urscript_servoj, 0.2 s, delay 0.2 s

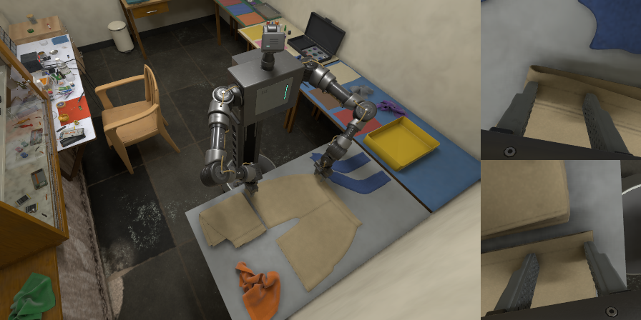R joints 77 36 -123 119 -57 -28 77, 355 -255 778, 0 0 -100, -100 -1 0, 51. L joints 82 20 -123 94 -55 -10 74, 478 179 782, 0 0 -100, 100 0 0, 51. Torso joints 785. Base. Camera 875 -618 2038, -49 28 -83, 49 87 1
servoj([1.3399, 0.6243, -2.1518, 2.0685, -0.9961, -0.4906, 1.3455]) # right
rq_move(137) # right
servoj([1.4325, 0.3439, -2.1460, 1.6428, -0.9557, -0.1738, 1.2853]) # left
rq_move(138) # left
set_torso([0.785])
set_base([0.000, 0.000, 0.0000])

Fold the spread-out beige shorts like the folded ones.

servoj([1.3314, 0.6234, -2.1516, 2.0573, -0.9893, -0.4929, 1.3349]) # right
servoj([1.4220, 0.3401, -2.1485, 1.6284, -0.9492, -0.1760, 1.2767]) # left
set_base([0.000, 0.000, -0.0002])
